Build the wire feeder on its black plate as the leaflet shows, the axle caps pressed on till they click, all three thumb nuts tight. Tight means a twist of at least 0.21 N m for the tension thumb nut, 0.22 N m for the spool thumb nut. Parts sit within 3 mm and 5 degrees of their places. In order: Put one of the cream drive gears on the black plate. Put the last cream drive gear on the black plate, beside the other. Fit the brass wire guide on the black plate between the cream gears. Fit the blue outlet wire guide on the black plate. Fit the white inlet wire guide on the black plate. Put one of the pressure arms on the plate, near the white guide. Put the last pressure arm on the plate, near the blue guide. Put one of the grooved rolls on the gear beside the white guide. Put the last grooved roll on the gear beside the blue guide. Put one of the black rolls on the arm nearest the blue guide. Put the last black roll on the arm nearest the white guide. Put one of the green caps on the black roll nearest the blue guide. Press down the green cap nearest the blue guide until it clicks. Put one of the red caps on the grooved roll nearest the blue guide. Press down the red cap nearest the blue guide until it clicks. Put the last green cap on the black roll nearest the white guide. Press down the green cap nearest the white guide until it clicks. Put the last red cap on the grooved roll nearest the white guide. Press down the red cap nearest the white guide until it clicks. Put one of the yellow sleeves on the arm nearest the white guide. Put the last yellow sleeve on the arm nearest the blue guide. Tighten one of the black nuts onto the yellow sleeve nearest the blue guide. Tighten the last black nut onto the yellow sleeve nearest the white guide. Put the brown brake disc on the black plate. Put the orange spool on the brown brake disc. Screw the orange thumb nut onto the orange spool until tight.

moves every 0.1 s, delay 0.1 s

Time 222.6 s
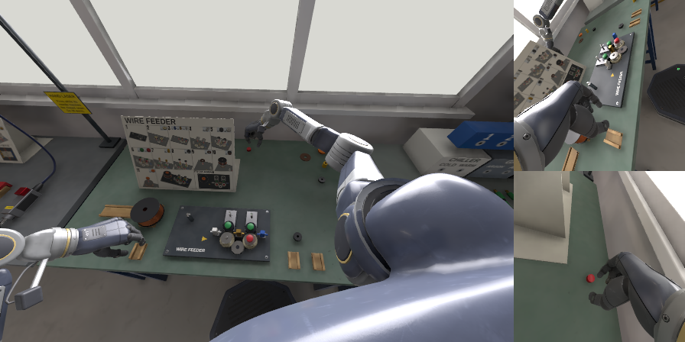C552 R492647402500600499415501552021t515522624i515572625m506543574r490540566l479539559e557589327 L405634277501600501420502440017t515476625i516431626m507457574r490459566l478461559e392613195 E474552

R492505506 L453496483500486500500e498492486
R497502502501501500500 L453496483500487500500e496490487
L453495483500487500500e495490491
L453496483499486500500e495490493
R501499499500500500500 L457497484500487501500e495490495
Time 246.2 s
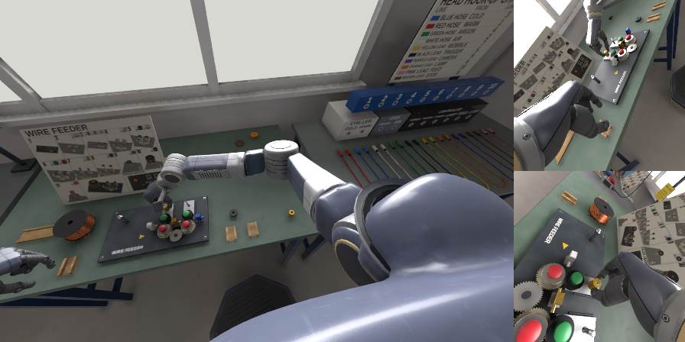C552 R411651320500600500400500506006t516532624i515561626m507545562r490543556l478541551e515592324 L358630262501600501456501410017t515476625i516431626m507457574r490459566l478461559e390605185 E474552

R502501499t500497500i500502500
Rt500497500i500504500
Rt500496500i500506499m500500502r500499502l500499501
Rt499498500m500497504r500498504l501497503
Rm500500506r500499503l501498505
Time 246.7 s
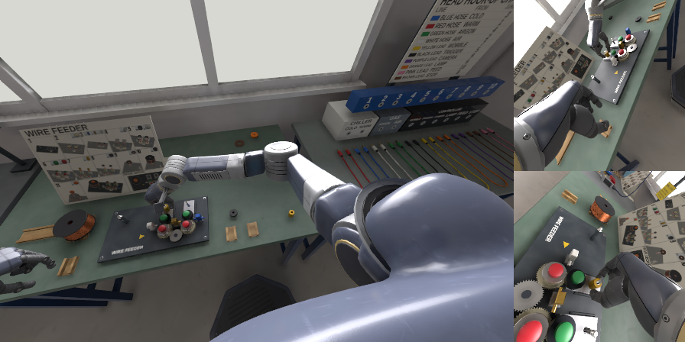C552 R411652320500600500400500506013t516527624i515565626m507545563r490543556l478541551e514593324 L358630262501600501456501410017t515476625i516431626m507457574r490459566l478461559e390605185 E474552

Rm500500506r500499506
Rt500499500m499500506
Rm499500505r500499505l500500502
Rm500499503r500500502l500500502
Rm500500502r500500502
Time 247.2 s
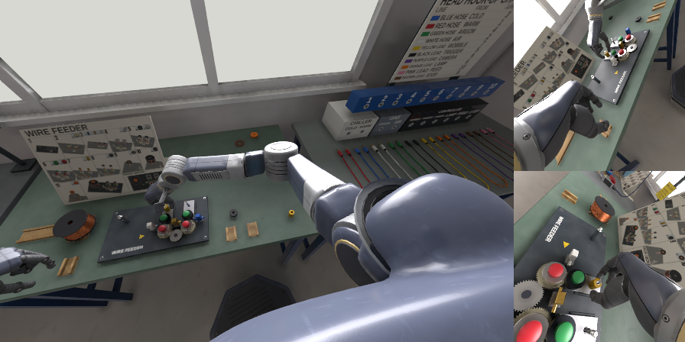C552 R411652320500600500400500506015t515526624i515568625m506543571r490541563l479539556e514593324 L358630262501600501456501410017t515476625i516431626m507457574r490459566l478461559e390605185 E474552

Rl500500502
R502496500
R502485500
R504474500e502486507
R516471499500498500500
R532474498500494500500t500498500i500501500
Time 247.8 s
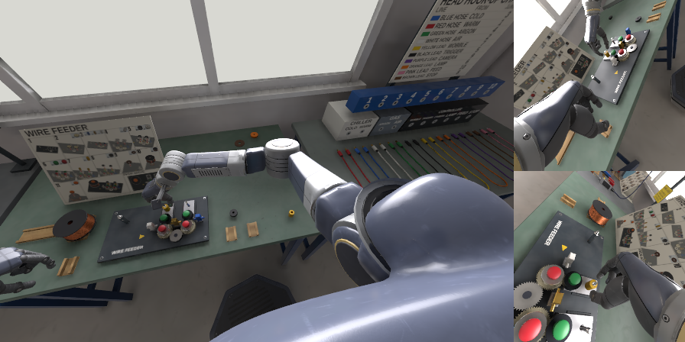C552 R411648320500600500400500506015t515526624i515568625m506543574r490540566l478539559e515590325 L358630262501600501456501410017t515476625i516431626m507457574r490459566l478461559e390605185 E474552

R544484498500492500500
R551495498500491500500e546504506
R553500498500490500500e548506502
R553500498499490500500m500500501e548506498
R553501498499490499500e547505495
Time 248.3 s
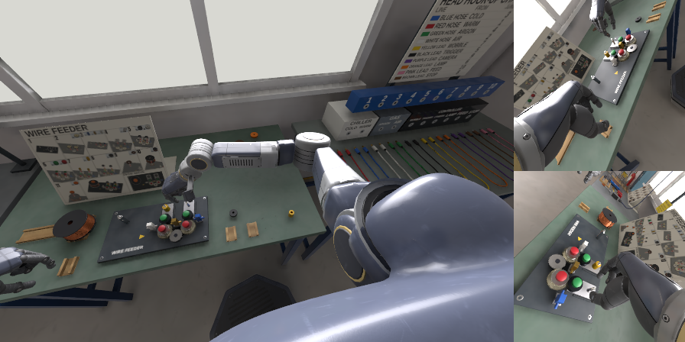C552 R434639319499600501400499492018t515524624i516569625m506543574r490540566l478539559e538590329 L358630262501600501456502410017t515476625i516431626m507457574r490459566l478461559e390605185 E474552

R553501497500490499500e547505491
R553500497500490500500e546504488
R554501498499490499500e545503485
R553501498499490499500e543503481
R553501497499489500500e542501478
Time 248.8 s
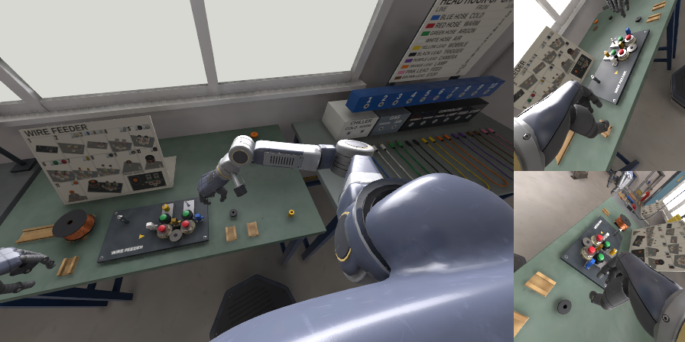C552 R463639318500600500404500474018t515524624i516570625m506543574r490540566l478539559e565592323 L358630262501600501456502410017t515476625i516431626m507457574r490459566l478461559e389605185 E474552

R553501497500489500500e541500475
R553501498500490499500e537499474
R553500498499490499500e534497473
R553500498499490500500e532496471
R553501498500490500500e528495470
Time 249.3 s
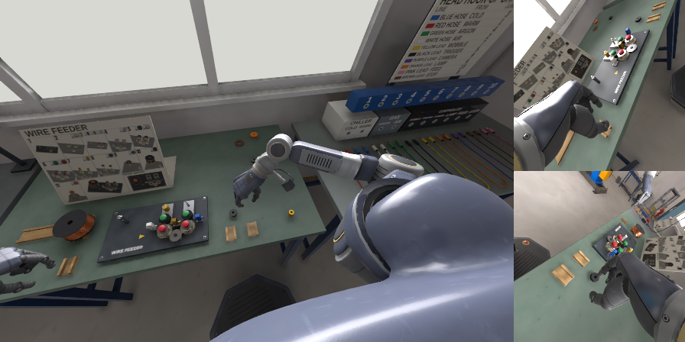C552 R492639317500600500410500456018t515524624i516570625m506543574r490540566l478539559e587592309 L358630262501600501456502410017t515476625i516431626m507457574r490459566l478461559e389605185 E474552

R553501498500490499500e526494470
R553501498500490499500e523492471
R551503498499490499500e520493472
R544508498499491500500e514495476
R536513499500493500500
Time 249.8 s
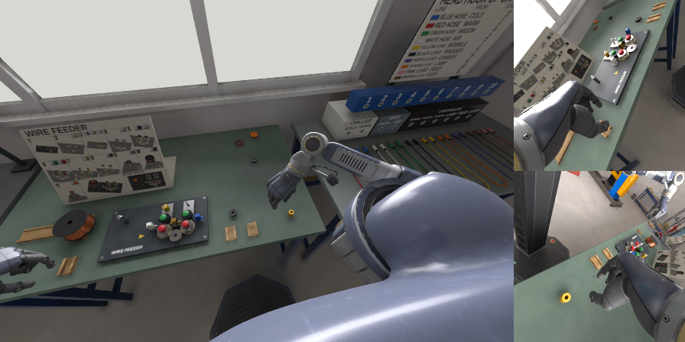C552 R520640316500600500420500440018t515524624i516570625m506543574r490540566l478539559e601589291 L358630262501600501456502410017t515476625i516431626m507457574r490459566l478461559e389605185 E474552

R522516499500496499500
R509515499
R502509500
hold
hold
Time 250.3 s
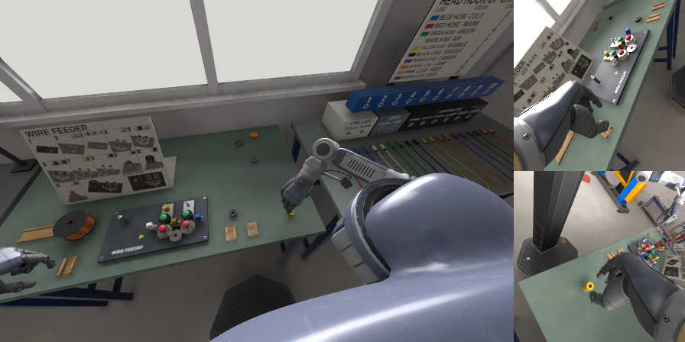C552 R530647316500600500424500434018t515524624i516570625m506543574r490540566l478539559e603590285 L358630262501600501456501410017t515476625i516431626m507457574r490459566l478461559e389605185 E474552

R501499499
R501501499
R500511498
R499521497
R500521497
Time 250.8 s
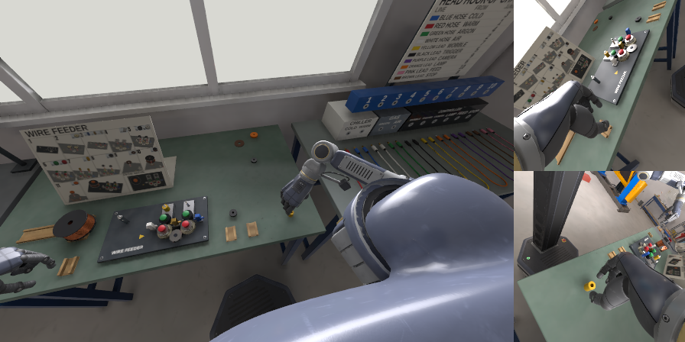C552 R530651316500600500424500435018t515524624i516570625m506543574r490540566l478539559e603591285 L358630262501600501456501410017t515476625i516431626m507457574r490459566l478461559e389605185 E474552

R500516499t500504500i499498500
R500510499i499497500e499502501
R501504499t500504500i500497500
R501501499t500504500i500496500
Ri500496500
